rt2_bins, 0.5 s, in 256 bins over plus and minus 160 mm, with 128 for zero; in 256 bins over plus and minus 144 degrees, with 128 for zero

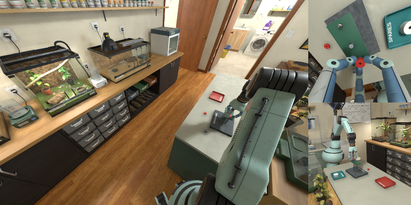R 263 -528 149, 1 1 -100, -92 40 0, 20, tips 0 -16 146, 16 10 146, -17 8 146. Base. Camera 47 176 739, 66 -29 -69, -41 -91 0

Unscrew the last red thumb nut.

0 128 128 129 128 128 181 247 128 132 125 124 125 125 132 126 125 128 128 128
